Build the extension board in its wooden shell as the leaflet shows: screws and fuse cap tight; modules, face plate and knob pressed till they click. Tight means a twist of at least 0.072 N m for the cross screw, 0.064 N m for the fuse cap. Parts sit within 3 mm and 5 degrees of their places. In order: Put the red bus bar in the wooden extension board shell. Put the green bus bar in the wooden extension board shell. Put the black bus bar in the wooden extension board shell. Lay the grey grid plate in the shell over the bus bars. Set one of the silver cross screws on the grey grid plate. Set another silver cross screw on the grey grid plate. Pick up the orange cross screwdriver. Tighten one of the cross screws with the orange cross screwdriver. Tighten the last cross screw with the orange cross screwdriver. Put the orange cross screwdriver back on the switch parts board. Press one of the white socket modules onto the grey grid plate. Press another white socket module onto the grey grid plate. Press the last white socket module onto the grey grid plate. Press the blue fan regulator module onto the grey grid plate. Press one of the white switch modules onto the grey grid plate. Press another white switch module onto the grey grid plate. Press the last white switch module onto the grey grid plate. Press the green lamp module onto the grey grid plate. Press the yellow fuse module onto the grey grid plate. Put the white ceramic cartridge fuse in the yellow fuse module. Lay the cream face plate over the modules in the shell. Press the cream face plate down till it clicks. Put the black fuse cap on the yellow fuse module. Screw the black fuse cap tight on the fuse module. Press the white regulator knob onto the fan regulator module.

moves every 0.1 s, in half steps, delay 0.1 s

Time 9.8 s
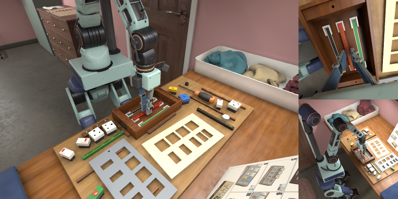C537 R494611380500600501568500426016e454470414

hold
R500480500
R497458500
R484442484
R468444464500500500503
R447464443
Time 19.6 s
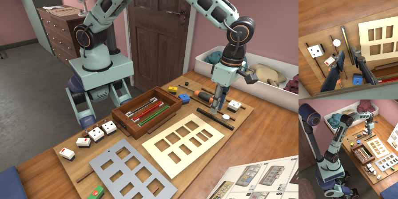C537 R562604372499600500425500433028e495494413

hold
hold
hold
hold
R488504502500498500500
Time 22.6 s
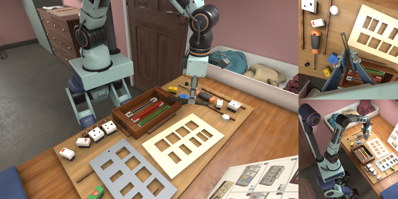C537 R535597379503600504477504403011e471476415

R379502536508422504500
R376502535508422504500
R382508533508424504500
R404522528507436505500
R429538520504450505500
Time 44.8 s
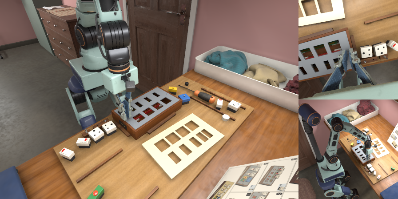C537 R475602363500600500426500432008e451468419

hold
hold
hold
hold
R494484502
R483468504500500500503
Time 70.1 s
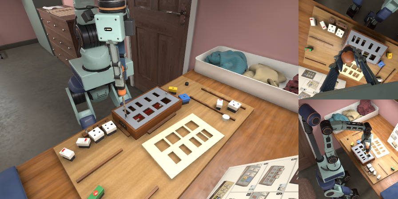C537 R476564363500600500494500600031e436464436

R498500501500388500500
R500500500500390500500
R499500498500390500500
R497500500501388502500
R497500500501388502500
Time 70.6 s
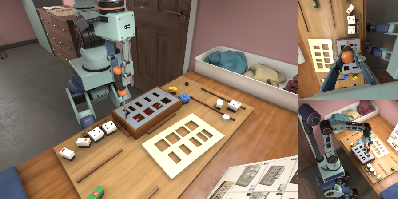C537 R475564363500600500415500553031e435464437

R499500498500388500500
R499498498500388500500
R500498500500388500500
R502500499500388500500
R500500497500390500500
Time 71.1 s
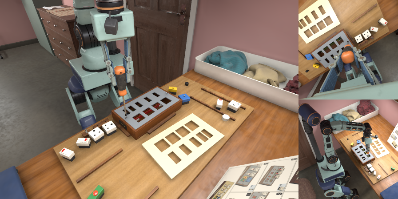C537 R475564363500600500419500442031e436464436

R500500497500388500500
R499500498500388500500
R502500499500388500500
R502500499500388500500
R502500499498388501500
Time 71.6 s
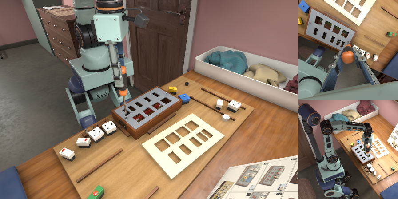C537 R475564362500600500501500400031e436464436

R502498499498386501500
R501498502500388500500
R501500502500390500500
R503502500500396500500
R502506499500434500500
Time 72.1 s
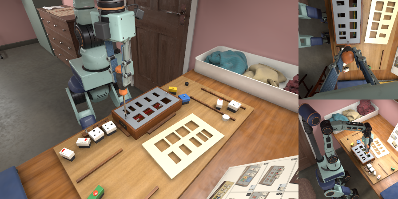C537 R476564362500600500592500461031e436464436

R500510500
R498508501
R500504500500500500500
hold
hold
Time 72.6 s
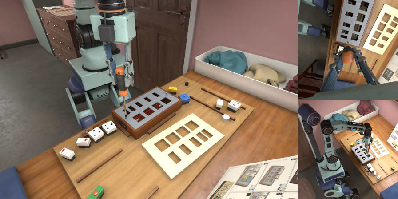C537 R476565362500600500596500471031e436464435

R500504500500548500500
R497504500500596500500
R497504500500612500500
R498504501500612500500
R498504501500614500500
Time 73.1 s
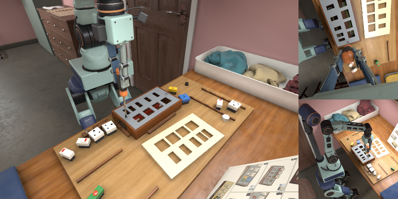C537 R475565362500600500548500412031e436464435

R498504501500616500500
R498504501500614500500
R498504501500614500500
R498504501500614500500
R498504501502616499500
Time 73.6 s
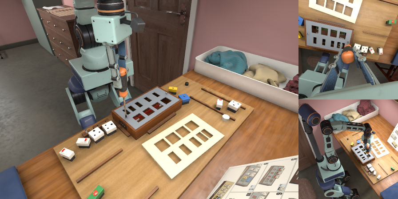C537 R475565363500600500446500416031e436464436

R500504503502614499500
R500504503500614500500
R503504503500614500500
R501504502502614499500
R501504502502614499500
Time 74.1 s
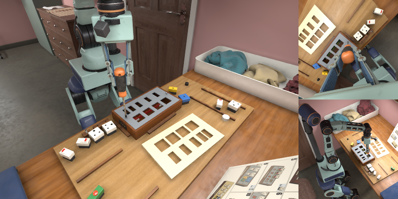C537 R475565363499600500400499508031e436464436

R501504502500614500500
R501504502500612500500
R501504502500612497500
R501504502500614497500
R503504500500614500500
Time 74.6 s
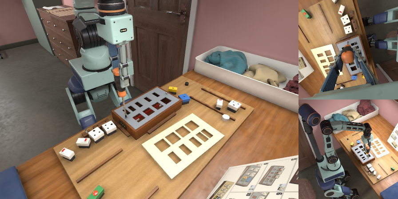C537 R475565363500600500459500591031e436464436

R503504500500614500500
R502502499500606497500
R500496500500566497500
R500492500500516500500
R501490502500456500500
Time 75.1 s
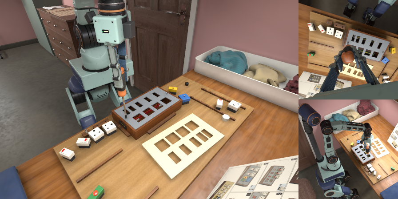C537 R476564363500600500527500596031e436464436

R500496500500410500500
R498500501500392500500
R498500501500390500500
R497498500500390500500
R497500500500388500500
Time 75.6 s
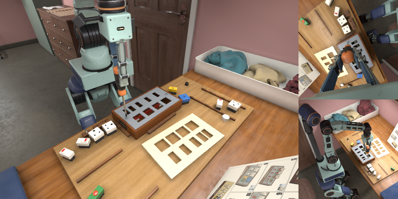C537 R475564363500600500436500577031e436464437

R497500500500388500500
R499500498501388502500
R499500498501388502500
R499500498500386500500
R500498500500388500500
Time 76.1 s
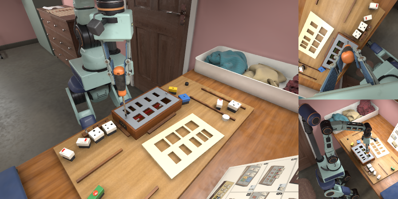C537 R475564363500600500400500491031e436464436

R500498500500390500500
R500500497500388500500
R500500497500386500500
R502500499500386500500
R502500499500390500500
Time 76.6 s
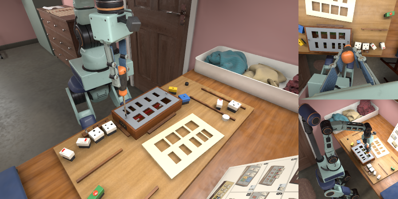C537 R475564363500600500460500408031e436464436

R500500497500388500500
R502500499500388500500
R502500499500390500500
R500500500500388500500
R501500502500388500500
